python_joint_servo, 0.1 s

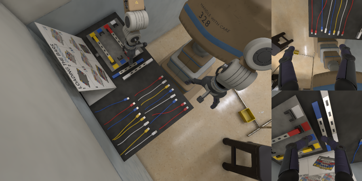R joints 112 22 -120 95 -68 11 102, 441 -230 77, 8 -5 -100, 51 86 -1, 24, tips 0 -20 146, 0 20 146. L joints 139 16 -116 102 -71 41 -98, 373 168 250, 0 0 -100, 0 -100 0, 126, tips 0 75 146, 0 -74 147. Torso joints 437. Base. Camera 675 87 860, -17 -18 -97, -75 66 0
right.servo_j([1.950, 0.383, -2.090, 1.654, -1.184, 0.189, 1.777])
right.gripper.move(0.024)
right.move_thumb(0.000, -0.020, 0.146)
right.move_index(0.000, 0.020, 0.146)
left.servo_j([2.427, 0.288, -2.016, 1.779, -1.231, 0.721, -1.703])
left.gripper.move(0.126)
left.move_thumb(0.000, 0.075, 0.146)
left.move_index(0.000, -0.074, 0.147)
torso.move(0.437)
base.move(0.000, 0.000, 0.000)

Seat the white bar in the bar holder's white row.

right.servo_j([1.940, 0.312, -2.070, 1.678, -1.151, 0.182, 1.635])
right.move_index(0.000, 0.019, 0.146)
